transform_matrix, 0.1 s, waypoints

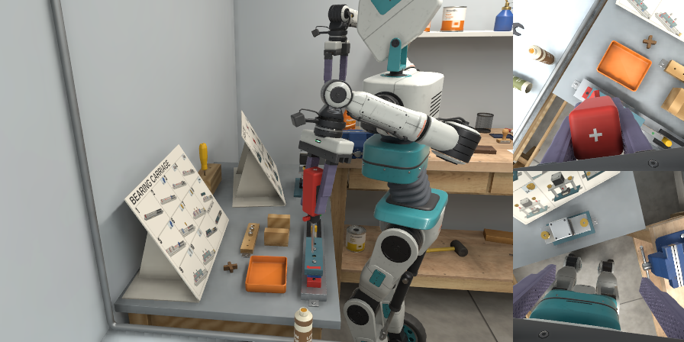R 302 -37 387, 0 0 -100, 0 -100 0, 128. L 65 635 219, 9 18 -98, 91 -42 1, 42. Base. Camera -302 1430 623, 52 -78 -34, -84 -55 -2
right matrix: 1.000 0.000 0.000 0.302 0.000 -1.000 0.000 -0.037 0.000 0.000 -1.000 0.387; gripper: 0.128
left matrix: 0.409 0.908 0.090 0.065 0.890 -0.419 0.183 0.635 0.204 0.006 -0.979 0.219; gripper: 0.042
base: 0.000 0.000 0.000

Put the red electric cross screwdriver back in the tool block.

right matrix: 1.000 0.000 0.000 0.302 0.000 -1.000 0.001 -0.037 0.000 -0.001 -1.000 0.387
left matrix: 0.409 0.908 0.090 0.065 0.889 -0.419 0.184 0.634 0.205 0.005 -0.979 0.220; gripper: 0.032
base: 0.000 0.000 -0.051
